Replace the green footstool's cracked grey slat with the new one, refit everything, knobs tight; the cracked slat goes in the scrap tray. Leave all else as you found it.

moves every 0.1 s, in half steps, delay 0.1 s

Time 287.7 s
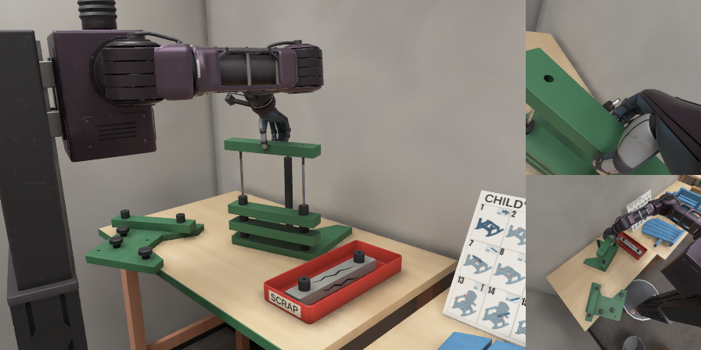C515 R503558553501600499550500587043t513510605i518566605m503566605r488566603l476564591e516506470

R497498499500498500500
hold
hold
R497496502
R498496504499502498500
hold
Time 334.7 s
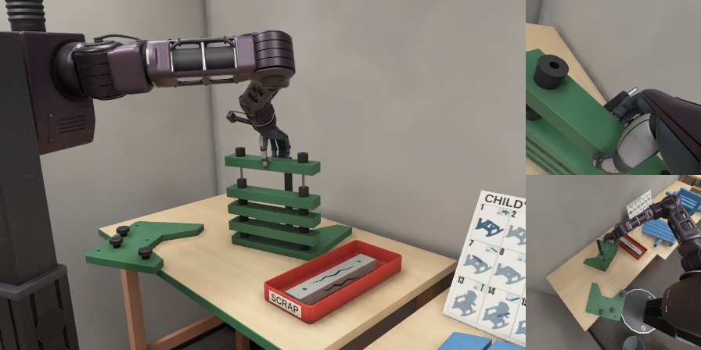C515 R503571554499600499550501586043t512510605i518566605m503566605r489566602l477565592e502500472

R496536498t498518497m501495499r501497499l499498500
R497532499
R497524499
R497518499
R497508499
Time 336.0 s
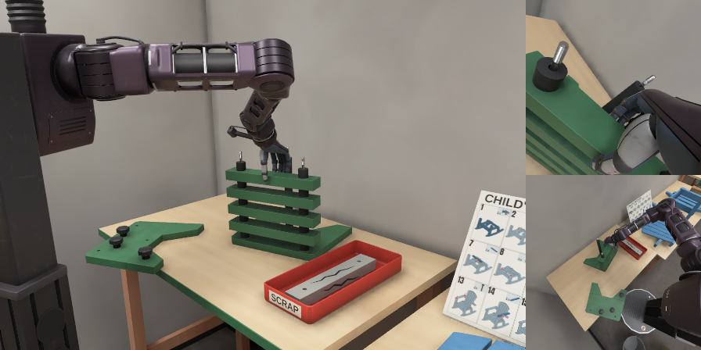C515 R502579554499600499550501586048t512507605i518568605m503568605r489568602l477567592e502504475

R499424498t500494500i500508500
R497416499t500497500e500464478
R497418499i500501500l501501500
R497428499
R497456499
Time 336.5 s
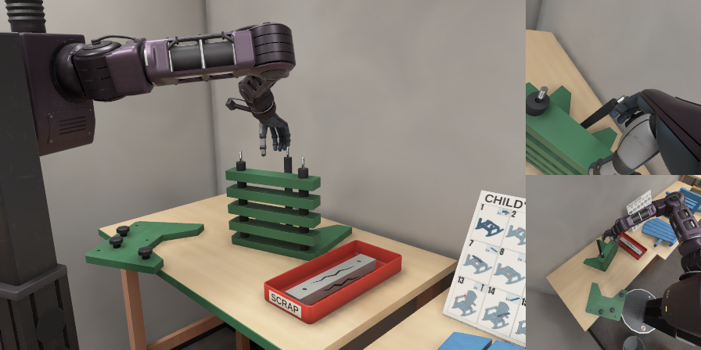C515 R503560553499600499550501586063t512501605i518577606m503576605r489577602l477577591e502497470

hold
Rl499501500
hold
Rl499501500
hold
B499500501
B495501511
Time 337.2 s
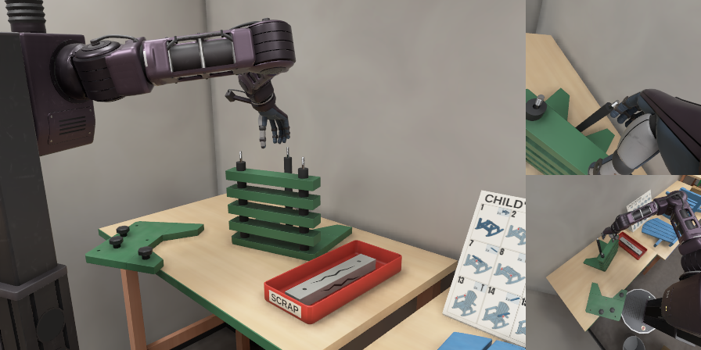C515 R503557553499600499550501586063t512502605i518577606m503576605r489577602l477578591e502496469

B486502528
B477504545
B471504556
B470505558
B474504550
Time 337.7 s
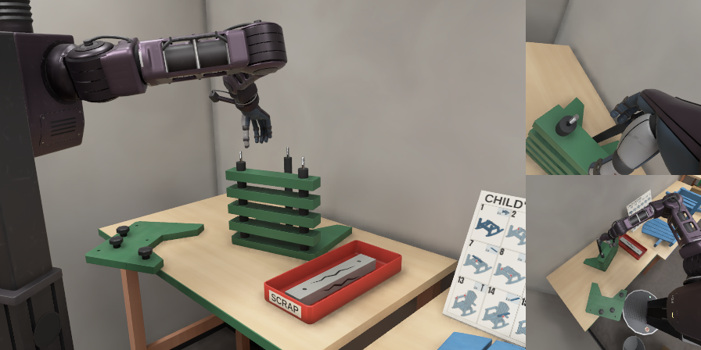C515 R487557560499600499540502592063t512502605i518577606m503576605r489577602l476578591e496496475

B483503534
B492501517
B494502513
B487505526
B478508544
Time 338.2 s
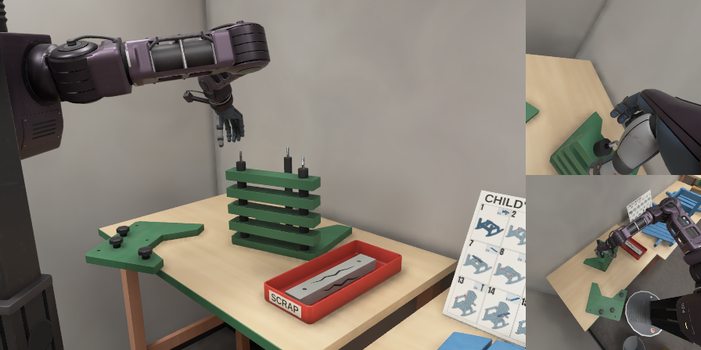C515 R471557564499600499529501596063t512502605i518577606m503576605r489577602l476578591e490496481

B472511556
B471511558
B475509549
B483506535
B493503516
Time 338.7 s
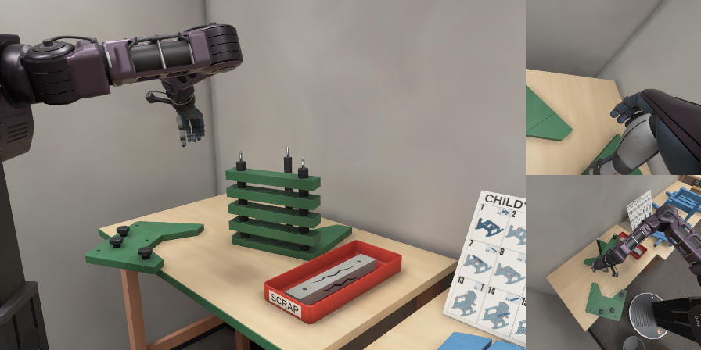C515 R441556568500600499511501599063t512502605i518577606m503576605r489577602l476578591e476496490

hold
hold
hold
hold
hold
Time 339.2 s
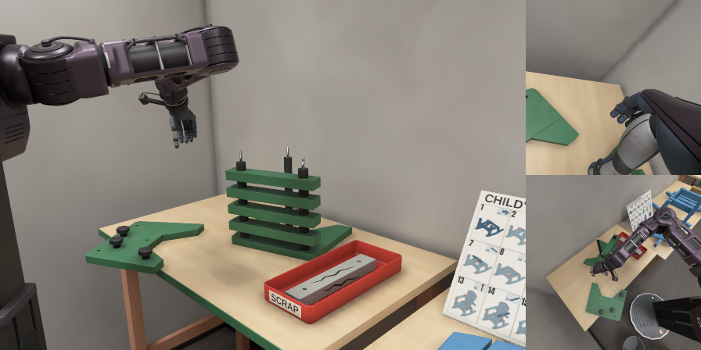C515 R438557569499600498508502600063t512502605i518577606m503576605r489577602l476578591e474496492

hold
hold
R479518498497498514500
R458538495493496529500
R441552492491498540500
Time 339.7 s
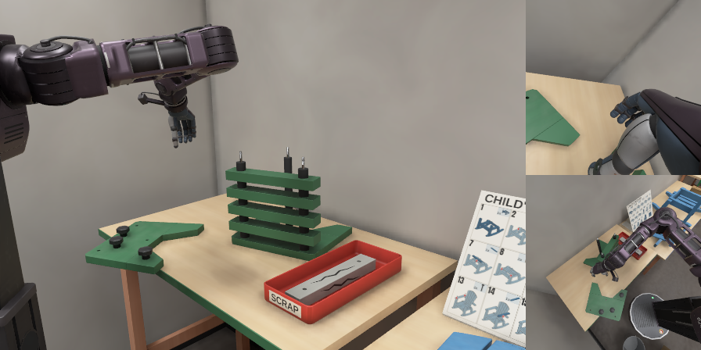C515 R436558568496600498508502600063t512502605i518577606m503576605r489577602l476578591e473496492

R433556491492500545500
R423562488491502550500
R414564482488504557500
R407566475486508561500e488542521
R401568469484514565500e483548524
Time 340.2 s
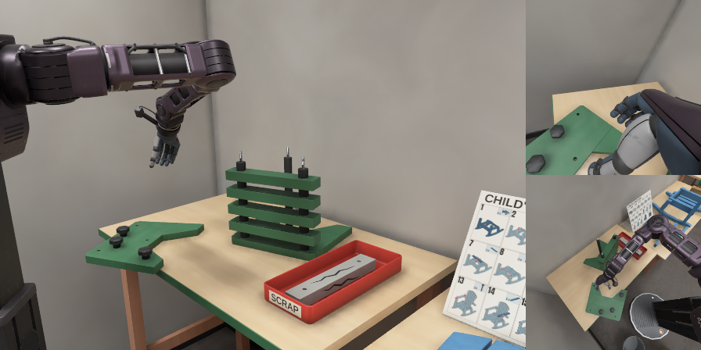C515 R418572565457590489505514599063t512502605i518577606m503576605r489577602l476578591e471504496

R397568464481520567500e479568522
R398564461478524566500e479580512
R404562457473526563500e476590504
R410556455472528558500e480608482
R413556451469532558500e477624460
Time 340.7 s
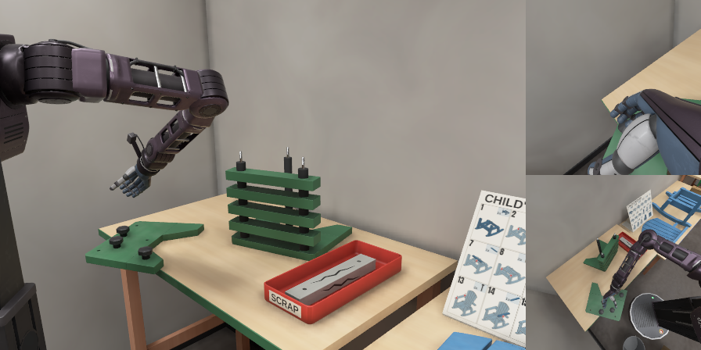C515 R392588557414550488507535593063t512502605i518577606m503576605r489577602l476578591e466521501

R411556445465538561500e468638440
R412558439458546563500e457634430
R417560436454552564500e448622424
R427560436453556562500e440606425
R434560436451558559500e434594422
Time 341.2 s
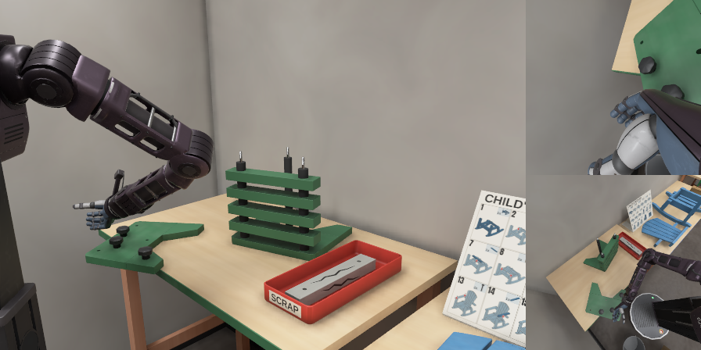C515 R370601544401499514510568572063t512502605i518577606m503576605r489577602l476578591e457552487

R447560437450564554500e429582418
R459558441452566550500e426570418
R474560445454572546500e422560415
R490560451458576541500e417550416
R515562458463582535500e417540419
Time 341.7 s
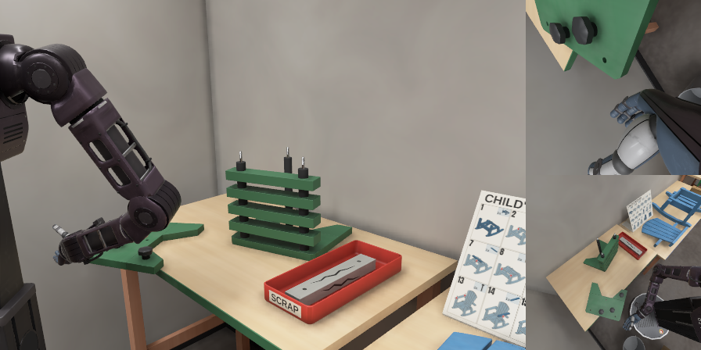C515 R359615531433475570500594534063t512502605i518577606m503576605r489577602l476578591e439572467

R539564468472586527500e417530429
R563560478481586515500e422522444
R581552487491582504500e433514464
R589540494497568495500e451508483
R583528501500552490500e468504496
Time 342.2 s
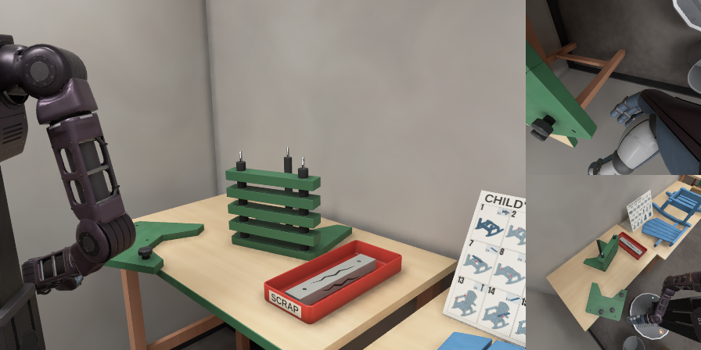C515 R373630524502485599497599515063t512502605i518577606m503576605r489577602l476578591e419580450

R576516504504540488500e478502503
R567510505505534487500e484502509
R547504504505522489500
R519502504501510494500
hold
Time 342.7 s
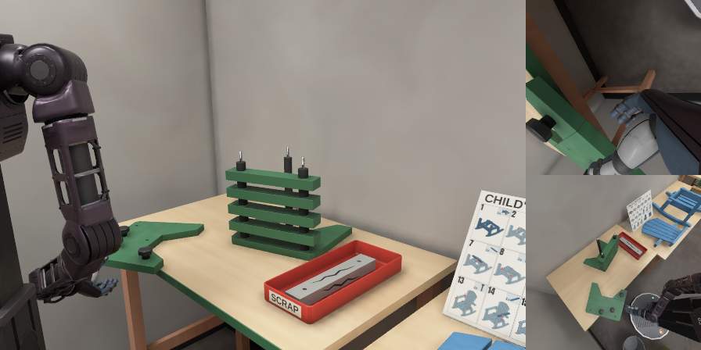C515 R393635524535480592511598517063t512502605i518577606m503576605r489577602l476578591e414580450

hold
hold
hold
R499500503
R498502504
R499502503
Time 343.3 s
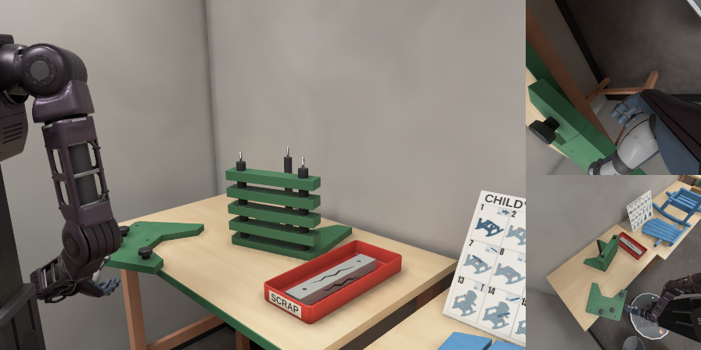C515 R393635525535480591512598516063t512502605i518577606m503576605r489577602l476578591e414580451

hold
hold
R499500503
R504500517
R510500535
R515500550
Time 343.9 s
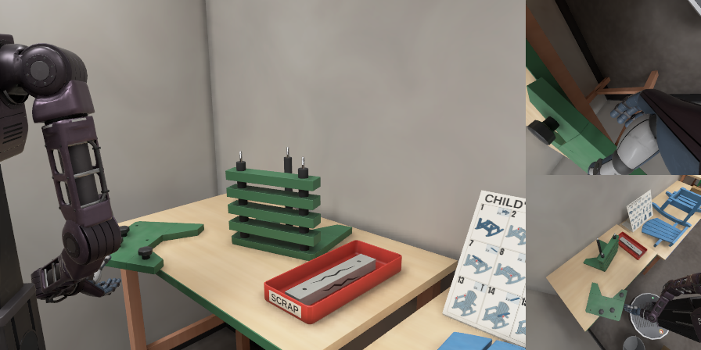C515 R394635526535480591512598516063t512502605i518577606m503576605r489577602l476578591e414580452

R518500558
R517500556
R515500553
R510500542
R509500530
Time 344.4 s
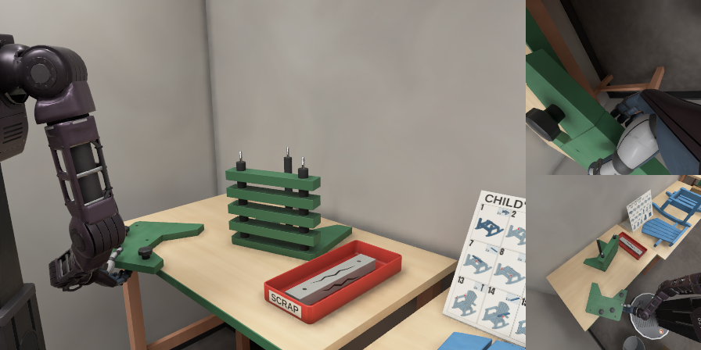C515 R398635539535480591512598516063t512502605i518577606m503576605r489577602l476578591e414580460

R504500517
R502500506
hold
Rt501501500
hold
Rt500504500i500496500m500495501r500495500l500495501
hold
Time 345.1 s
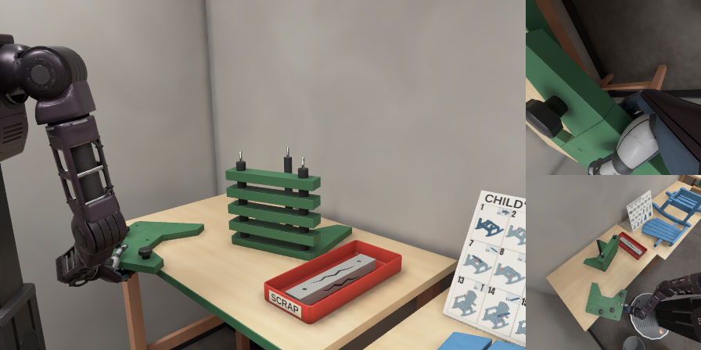C515 R399635544535481591512598516062t513502605i518577606m503576605r489577602l476578591e413580462

Rt500504500i500496500m500495500r500495500l500494501
Rt500504500i500496500m500495500r500495500l500495500
Rt500504500i500496500m500495500r500495500l500495500
Rt500499500i500496500m500495500r500495500l500496500
Ri500495500m500495500r500495500l500495500
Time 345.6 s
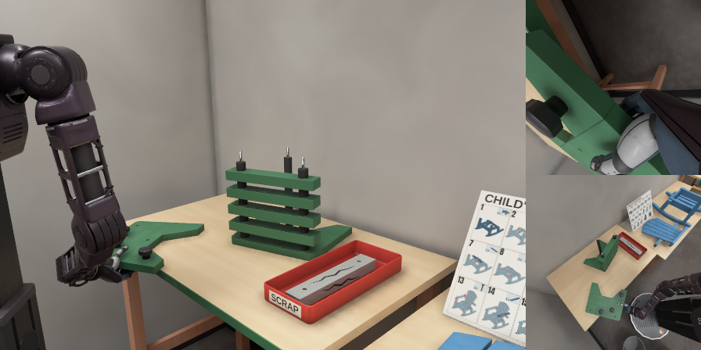C515 R399635544535481591512598516048t513508605i518570606m503568605r489568602l477568592e413580462

Ri500495500m500495500r500495500l500495500
Ri500495500m500495500r500495500l500496500
Rt500499500i500494500m500495500r500495500l500495500
Ri500494500m500495500r500495500l500495500
Ri500494500m500495500r500495500l500495500
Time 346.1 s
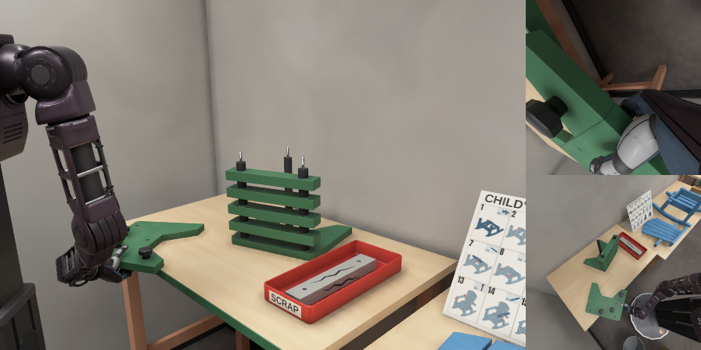C515 R399635543535481591512598516043t513505605i518562606m503560605r489561602l477561592e413580462

Ri500494500m500495500r500495500l500495500
Ri500494500m500495500r500495500l500495500
Ri500494500m500495500r500495500l500495500
Ri500494500m500495500r500495500l500494500
Ri500494500m500494500r500495500l500494500
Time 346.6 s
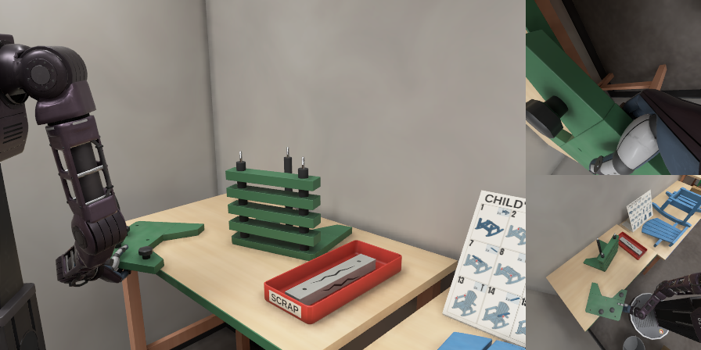C515 R399635544535481591512598516035t513505605i518553606m503552606r489553602l477553592e413580462

Rt500502500i500498500m500499500r500494500l500495500
Rt501519498i499490496m500496497r500495500
Rt502536492i499482492m500492495r501495498
Rt504543484i499476487m501487493r501492497
Rt503532488i498476487r501491496
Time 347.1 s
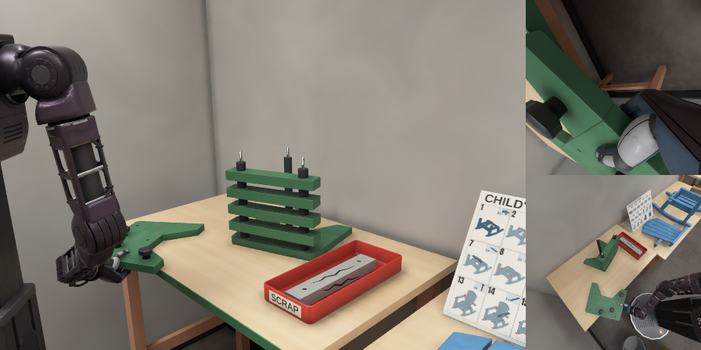C515 R399635544535481592512598516018t513519603i519550606m503549605r489548602l477547592e413580462

Rt503536484i497469485m501481493l500493500
Rm500482493
Rm500482492r502491496
Ri497470483r502491496l502496498
hold
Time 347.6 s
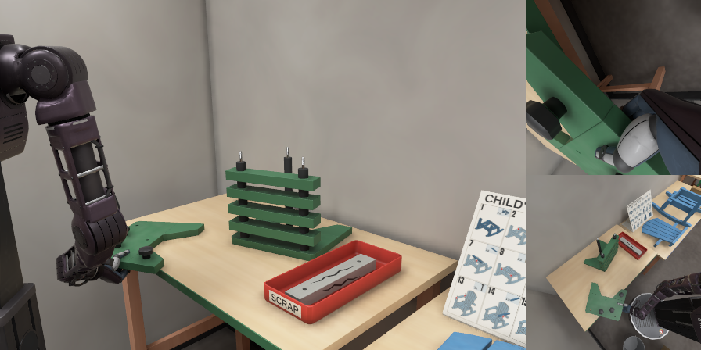C515 R399636543536482592512598514017t513519604i518548607m503547606r489546602l476543593e413580462

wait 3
R499492498i497470483l503497499
hold
R499492498
hold
hold
R499486498e511500502
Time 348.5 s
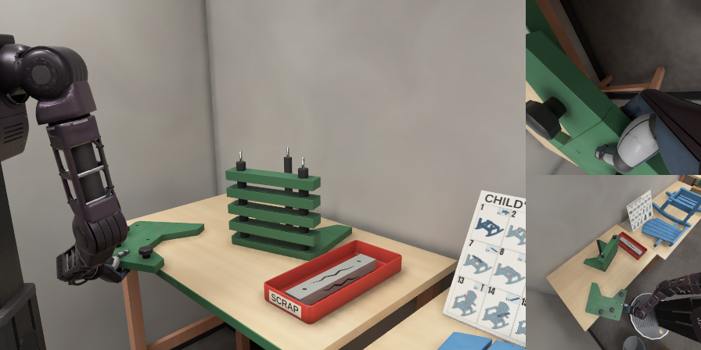C515 R399635543535483592512598514017t514519604i518548607m504547606r490546602l477544592e414580462

R499474498
R500466500
R498464501
R498470501
hold
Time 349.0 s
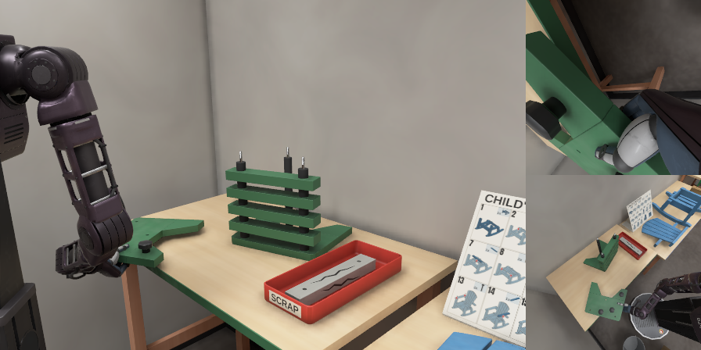C515 R399630543535484592511598513017t514519604i518548607m504548606r490546602l477544592e417580460

hold
hold
hold
R497484499
R499472498
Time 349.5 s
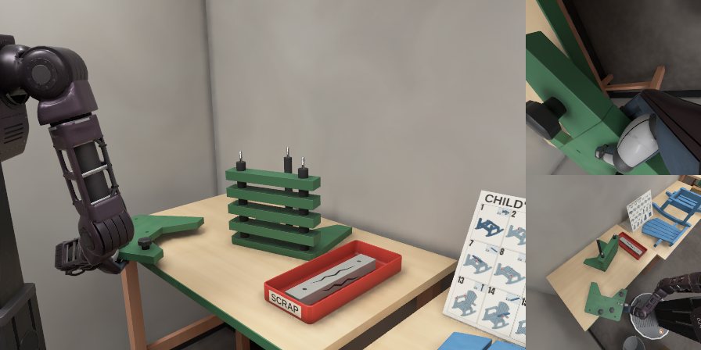C515 R399629544535483592512598513017t514519604i518548607m504548606r490546602l477544592e418580460

R500460500504500499500
R500456500
R501452504506496498500
R504456512507488500500
R512478528507474500500e552486515
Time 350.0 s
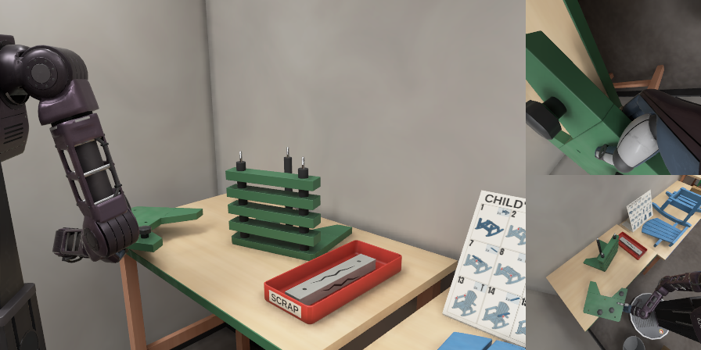C515 R399620544533485593511599512017t514519604i518548607m504547606r490546602l477544592e421580457

R519504545507458500500t502537483m500482490l503496498e568478531
R524510556507450500500e575470538
R526502555507446500500e575466538
R525486551507446500500t502537484m500482490l502497499e577460537
R525472546506446501500
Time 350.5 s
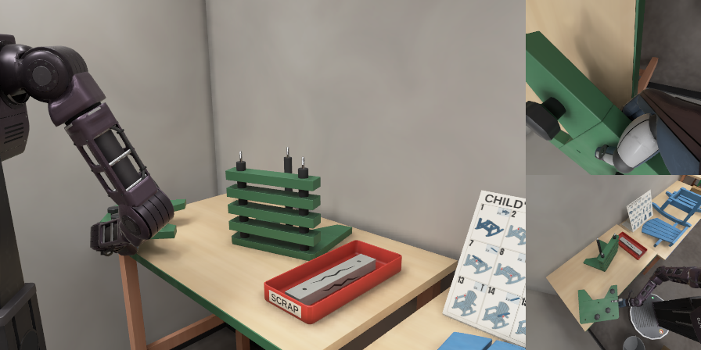C515 R403620556497484599505598516017t513518604i518548607m505547606r490546602l477544592e437574464

R525454546506446501500
R522442543506448501500
R520426540507446503500
R518414536505446504500
R516398533505446504500
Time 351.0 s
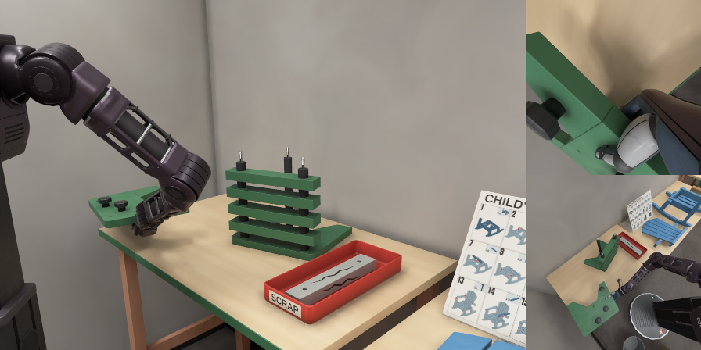C515 R408609566453484587498599517017t513518604i518548607m503547606r490546602l477544592e456559475

R512388528505446504500
R507378524503446505500
R503376518503448505500
R499376513505452507500
R496382508505454507500
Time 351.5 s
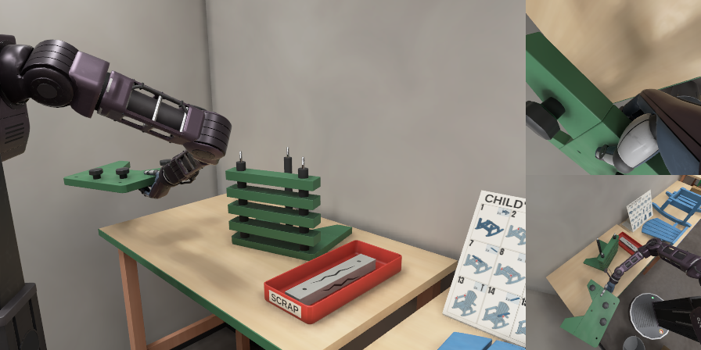C515 R411582571419485557491599513017t513518604i518548607m503547606r490546602l477544592e468539484

R493390505503456508500
R488402501503460508500
R481416496503462508500
R475428493501464509500
R470446489500464507500
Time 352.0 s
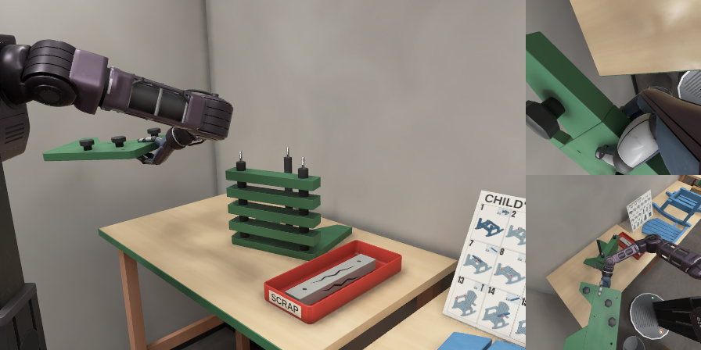C515 R408560570404485524487599510017t513518604i518548607m503547606r490546602l477544592e469530491

R469464487500468507500
R476480490500480507500
Ri497469482r501492497l501497498
hold
hold
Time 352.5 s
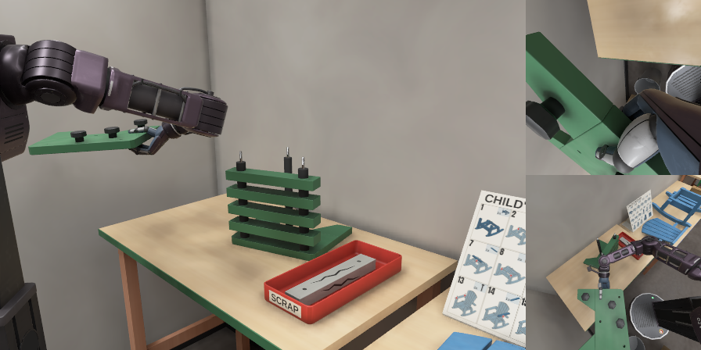C515 R404554568402484506484599507017t513518604i518548607m503547606r490547602l477544592e466530497

R497496495500500507500
R495496496498500508500
R496494498498500508500
R498494497498500508500
R498494497
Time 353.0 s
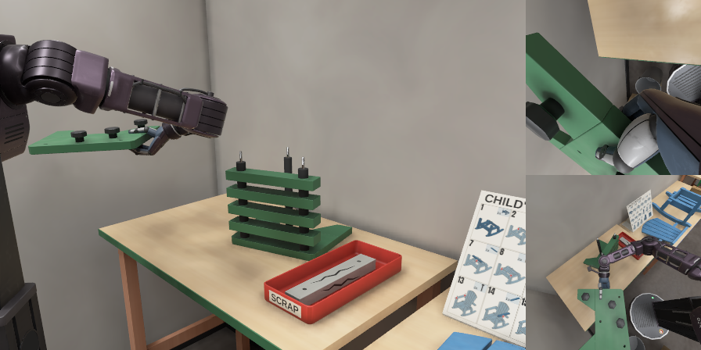C515 R404554568402483507483598507017t513518604i518548607m503547606r490547603l477544592e466530497

hold
hold
Rt502536485
R494496495500500507500
hold
hold
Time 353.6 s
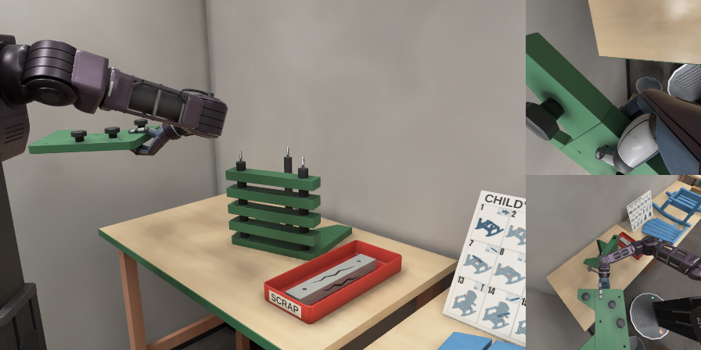C515 R404554568402482506482598507017t513518604i518548607m503547606r490547603l477544592e466530497

hold
B503497496
B509489486
B515482476
B515481476
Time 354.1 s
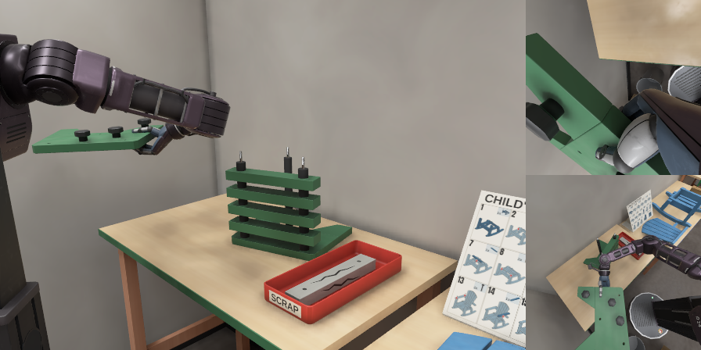C515 R408554569402482509483598508017t513518604i518548607m503547606r490547603l477544592e468530496

B508489486
hold
R479488488499500506500 B500500500
B501500498
B502498496
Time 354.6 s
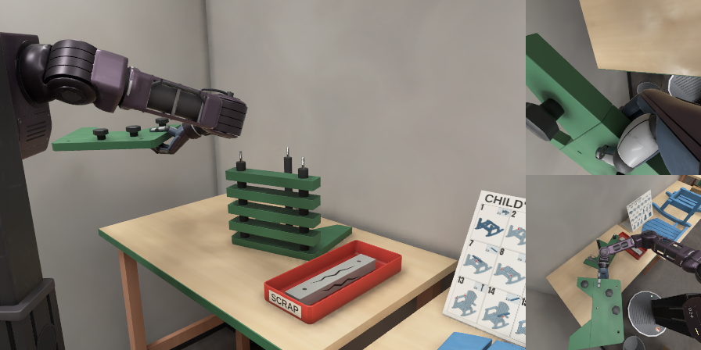C515 R417554570403482513483598508017t513518604i518548606m503547606r490547603l477544592e476530495

B503496495
B504495495
B504495494
Ri497469481m501481489r501491496l502498499 B505494492
B505494491
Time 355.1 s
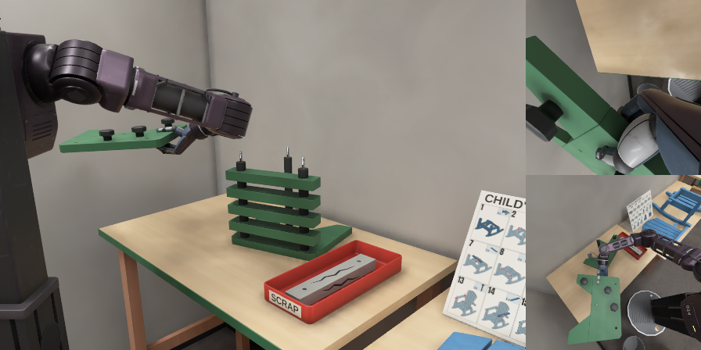C515 R423554571403481515482598508017t513518604i518548607m503548606r490547603l477544591e479530495

B506493491
Rl500499499 B506493491
B506492490
B506492489
B507492489
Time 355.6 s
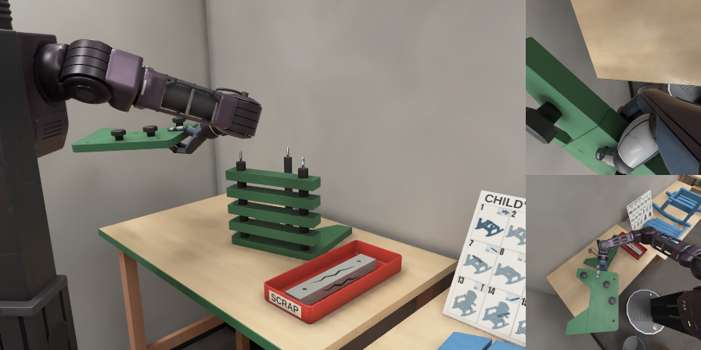C515 R432554573403481518483598509017t512518604i518547606m504548606r489547603l477545591e484530494

B507492489
B507491488
B507491488
B507492489
B507492490
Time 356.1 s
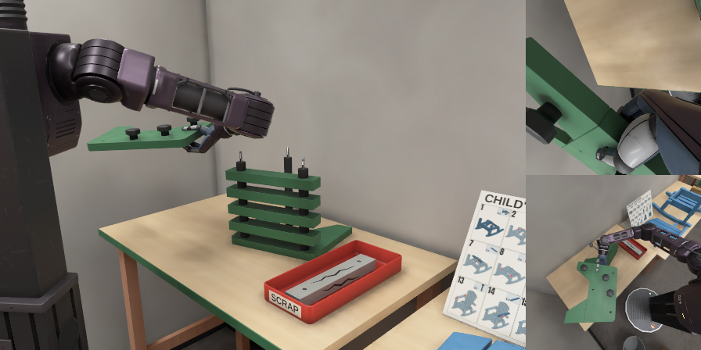C515 R442554573404481522483598509017t512518604i518547606m504547606r489547603l477545591e491530493

Rt504537485l500499500 B507492489
B506492490
B506493490
B505493491
B505494491
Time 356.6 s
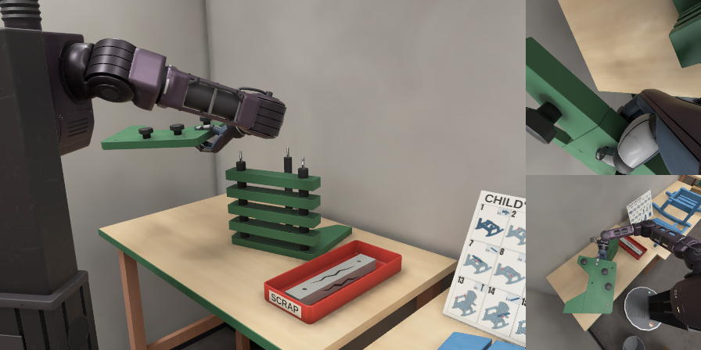C515 R451554574405481526483598510017t512518604i518547606m504547606r489547603l477545591e497530491

B505494493
B505495493
B503496494
B503496495
B502497497
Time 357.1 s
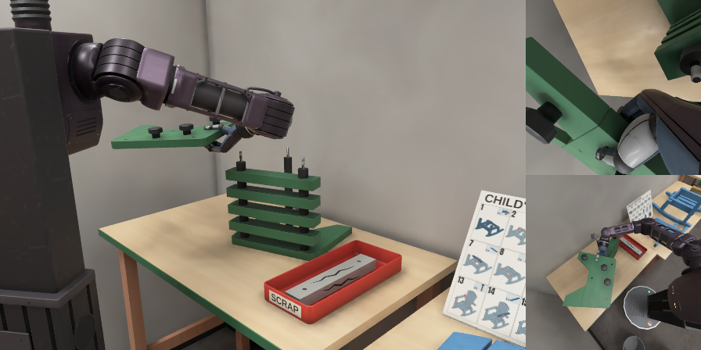C515 R457554574406481528484598510017t512518604i518547606m504548606r489547603l477545591e501530490

B502498498
B501499498
hold
hold
hold
B500499499
